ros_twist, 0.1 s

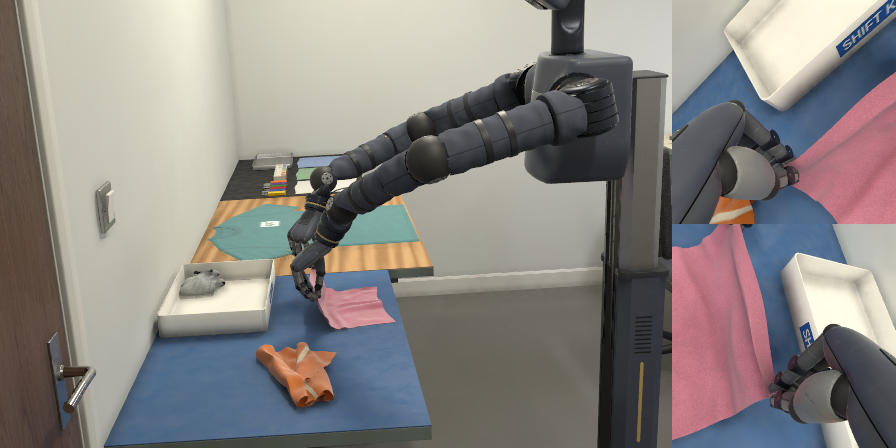R 657 -193 94, -8 -9 -99, 64 76 -12, 0, tips 13 40 125, 20 50 125, 4 49 126, -13 47 122, -28 48 109. L 648 35 93, -13 1 -99, -99 7 13, 0, tips 15 -40 125, 21 -51 126, 4 -48 126, -13 -47 122, -28 -49 110. Base. Camera 556 1844 748, 2 -97 -26, -100 0 -6

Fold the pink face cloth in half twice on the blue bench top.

right_twist: {linear: {x: -0.073, y: -0.013, z: 0.058}, angular: {x: 0.24, y: -0.23, z: 0.02}}
right_gripper: {position: 0.000}
right_thumb: {thumb_x: 0.000, thumb_y: 0.000, thumb_z: 0.000}
right_index: {index_x: 0.000, index_y: 0.000, index_z: 0.000}
right_middle: {middle_x: 0.000, middle_y: 0.000, middle_z: 0.000}
right_ring: {ring_x: 0.000, ring_y: 0.000, ring_z: 0.000}
right_little: {little_x: 0.000, little_y: 0.000, little_z: 0.000}
left_twist: {linear: {x: -0.091, y: -0.014, z: 0.055}, angular: {x: -0.05, y: -0.30, z: 0.06}}
left_gripper: {position: 0.000}
left_thumb: {thumb_x: 0.000, thumb_y: 0.000, thumb_z: 0.000}
left_index: {index_x: 0.000, index_y: 0.000, index_z: 0.000}
left_middle: {middle_x: 0.000, middle_y: 0.000, middle_z: 0.000}
left_ring: {ring_x: 0.000, ring_y: 0.000, ring_z: 0.000}
left_little: {little_x: 0.000, little_y: 0.000, little_z: 0.000}
cmd_vel: {linear: {x: 0.000, y: 0.000}, angular: {z: 0.00}}
